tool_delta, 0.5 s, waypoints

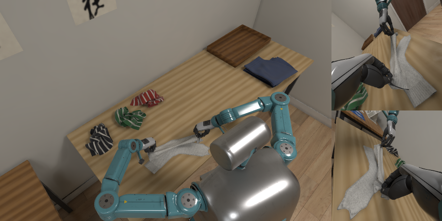R 179 1122 715, -9 100 1, -99 -9 14, 0, tips 16 42 123, 20 56 125, 5 53 124. L -102 1123 621, 6 100 6, -68 8 -73, 0, tips 14 -45 122, 22 -53 125, 4 -54 125. Base. Camera 1223, -1 78 63, 100 2 0

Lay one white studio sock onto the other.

R519482526500500500501t501514494i500488495m499498499 L518532525t503488495i499512495m501505497 B500500500
